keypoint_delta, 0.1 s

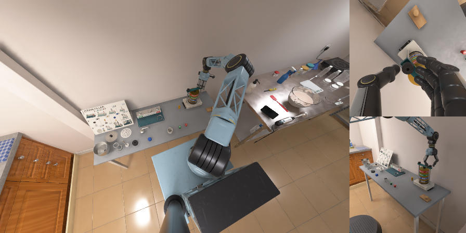R 300 912 966, 0 100 0, -44 0 -90, 39, tips 0 -32 176, 30 29 178, 0 30 178, -30 29 178. Camera 1201, 0 85 52, 100 0 0

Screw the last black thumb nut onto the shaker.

R500501499482500506518501495t500500500i500500500m500500500r500500500
